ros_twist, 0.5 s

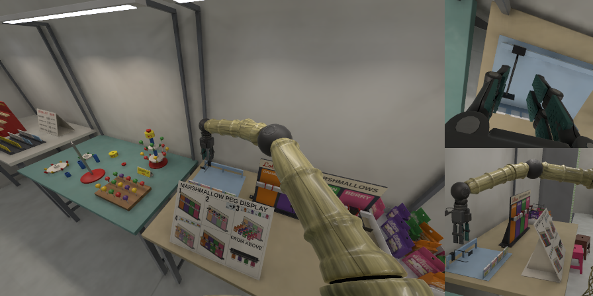R 959 97 153, -1 0 -100, -38 -93 0, 40. Base. Camera 140 0 761, 84 0 -55, 0 -100 0

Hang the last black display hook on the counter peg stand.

twist: {linear: {x: 0.024, y: 0.017, z: -0.024}, angular: {x: 0.00, y: -0.01, z: 0.00}}
gripper: {position: 0.040}
cmd_vel: {linear: {x: 0.000, y: 0.000}, angular: {z: 0.000}}
